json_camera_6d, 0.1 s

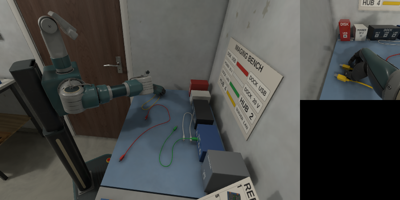R 98 -63 1232, 39 35 85, 87 16 -47, 14, tips 16 27 124, 16 67 125, 6 44 75, -10 40 66, -21 39 60. Base. Camera 1509, -1 -81 -59
{"arm": {"position": [0.098, -0.063, 1.232], "rotation": [0.297, -0.923, 0.246, 0.871, 0.155, -0.467], "gripper": 0.014, "thumb": [0.016, 0.027, 0.124], "index": [0.016, 0.067, 0.125], "middle": [0.006, 0.044, 0.075], "ring": [-0.010, 0.040, 0.066], "little": [-0.021, 0.039, 0.060]}, "base": [0.000, 0.000, 0.000]}

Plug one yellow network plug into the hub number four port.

{"arm": {"position": [0.098, -0.062, 1.233], "rotation": [0.297, -0.922, 0.247, 0.870, 0.155, -0.468], "gripper": 0.010, "thumb": [0.015, 0.032, 0.124], "index": [0.016, 0.063, 0.125], "middle": [0.006, 0.044, 0.075], "ring": [-0.010, 0.040, 0.066], "little": [-0.021, 0.039, 0.060]}, "base": [0.000, 0.000, 0.000]}
